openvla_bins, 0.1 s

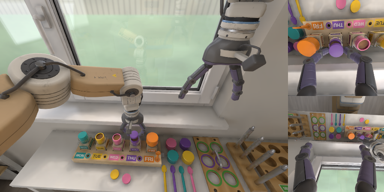R 181 -2 327, 0 79 61, -100 -3 4, 126, tips 0 -74 146, 0 74 147. L -48 183 563, 0 79 61, -100 -3 4, 36, tips 0 27 146, 0 -26 146. Base. Camera 645, 0 -79 -61

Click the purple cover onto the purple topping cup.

128 128 128 128 128 128 255 128 128 128 128 128 128 128 131 130 128 128 128 41 128 123 126 128 136 125 128 128 128
